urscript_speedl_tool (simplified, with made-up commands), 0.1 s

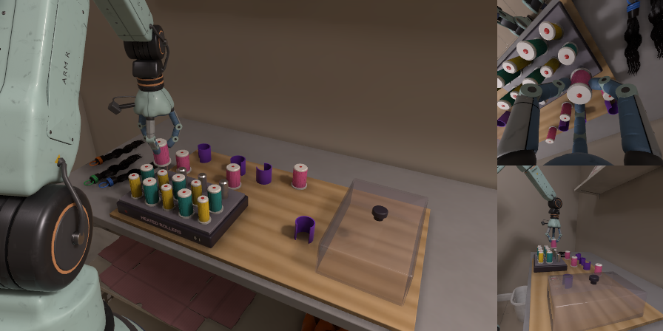R -226 418 804, 0 100 0, 5 0 100, 32, tips 0 -25 146, 21 11 146, -21 12 146. Base. Camera 578, 0 51 86, 100 0 0

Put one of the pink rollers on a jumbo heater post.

speedl(in_tool([-0.002, 0.006, 0.070, 0.00, 0.00, 0.00]), a=5)
rq_move(224)
set_thumb([0.000, 0.000, 0.000])
set_index([0.000, 0.000, 0.000])
set_middle([-0.009, -0.001, 0.009])
set_base([0.000, 0.000, 0.00])
